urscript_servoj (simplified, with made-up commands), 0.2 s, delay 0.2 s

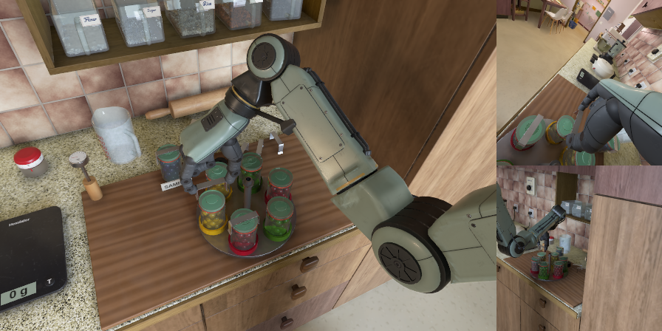R joints -5 19 96 36 -102 -64, 570 169 164, 0 -1 -100, 15 99 -1, 37, tips 19 19 148, 20 95 150, 8 54 76, -13 52 68. Torso joints 844. Base. Camera 185 336 654, 58 -38 -73, -51 -86 4
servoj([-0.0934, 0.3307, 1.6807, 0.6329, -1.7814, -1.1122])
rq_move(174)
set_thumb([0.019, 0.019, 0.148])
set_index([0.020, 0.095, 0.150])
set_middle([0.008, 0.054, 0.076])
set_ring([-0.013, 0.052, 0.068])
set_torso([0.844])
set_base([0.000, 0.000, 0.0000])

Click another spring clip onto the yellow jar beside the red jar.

servoj([-0.0972, 0.3305, 1.6369, 0.6408, -1.7693, -1.1695])
rq_move(207)
set_thumb([0.021, 0.045, 0.143])
set_index([0.023, 0.069, 0.145])
set_base([0.000, 0.000, -0.0002])
